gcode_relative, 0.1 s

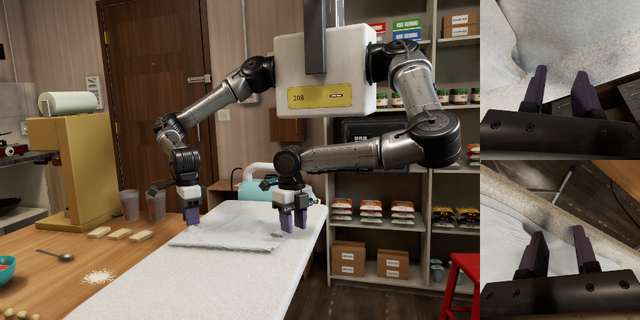R 425 -288 908, 0 0 -100, -65 -76 0, 34. L 382 12 907, 0 0 -100, -86 51 0, 34. Base. Camera 1243 346 1248, -86 -48 -17, -48 88 -6

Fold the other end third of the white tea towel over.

T1 G91 G1 X-11.8 Y-1.7 Z4.3 A0.0 B-0.2 C0.5 S34.3
T2 G91 G1 X-14.3 Y-2.1 Z5.4
